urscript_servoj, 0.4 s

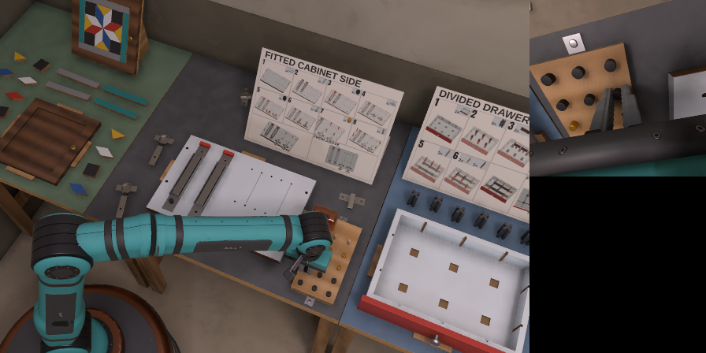R joints 69 12 95 0 73 -57, 316 -661 31, 0 0 -100, 20 98 0, 12. Camera -249 -678 1425, 51 11 -85, 21 -98 -1
servoj([1.2038, 0.2092, 1.6532, 0.0026, 1.2789, -1.0016])
rq_move(227)

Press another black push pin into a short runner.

servoj([1.1994, 0.1950, 1.6285, 0.0025, 1.3176, -0.9970])
rq_move(254)
